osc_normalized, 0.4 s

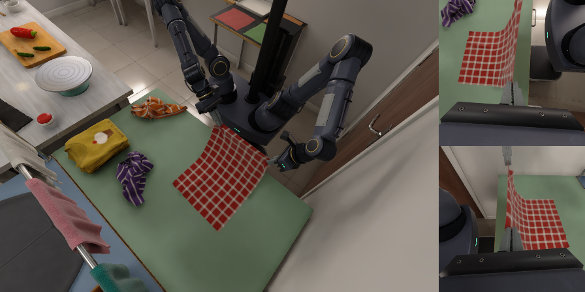R 319 40 1020, 8 71 -70, 99 0 11, 2. L 321 316 1019, 9 -47 -88, -99 1 -11, 2. Base. Camera 773 366 1747, -43 -29 -86, -65 75 7

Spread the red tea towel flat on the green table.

[0.174, 0.007, -0.055, -0.057, 0.130, -0.049, 0.96, 0.169, 0.002, -0.054, 0.002, 0.125, -0.037, 1.00, 0.000, 0.000, 0.000]
